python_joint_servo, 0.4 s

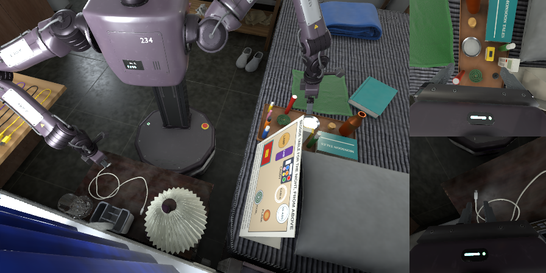R joints 67 65 -111 114 -54 -25 165, 314 -267 61, 0 0 -100, 53 85 0, 26. L joints 30 142 -98 116 -18 6 -30, 66 655 253, 7 28 -96, 97 -26 0, 110. Torso joints 509. Base. Camera 697 243 973, -51 -4 -86, -5 100 -1
right.servo_j([1.173, 1.127, -1.931, 1.993, -0.951, -0.430, 2.883])
right.gripper.move(0.026)
left.servo_j([0.522, 2.482, -1.708, 2.023, -0.312, 0.109, -0.523])
left.gripper.move(0.110)
torso.move(0.509)
base.move(0.000, 0.000, 0.000)

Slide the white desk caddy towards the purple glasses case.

right.servo_j([1.182, 1.134, -1.930, 2.007, -0.959, -0.436, 2.856])
